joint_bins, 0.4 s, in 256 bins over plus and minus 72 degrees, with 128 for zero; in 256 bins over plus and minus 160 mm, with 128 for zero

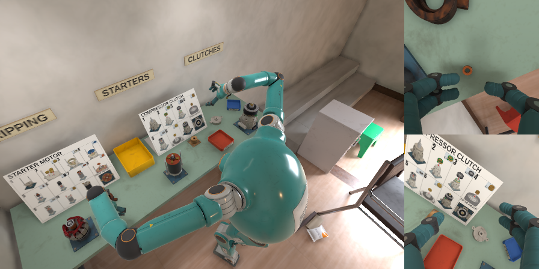R joints 78 95 -22 141 -104 90 -47, 452 -278 350, 74 -6 -67, 27 -89 37, 85, tips 0 -52 146, 12 50 147, -12 50 147. L joints 76 86 -68 83 -84 74 -120, 507 478 66, 2 -1 -100, -70 -71 -1, 33, tips 0 26 130, 12 -24 131, -12 -24 130. Torso joints 437. Base. Camera -79 554 1087, 39 -56 -73, -82 -58 0

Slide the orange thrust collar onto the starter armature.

128 128 128 128 128 128 128 172 128 128 128 128 128 128 128 128 128 127 124 127 121 129 128 125 68 128 128 128 128 128 128 128 128 128 128 128 128 128
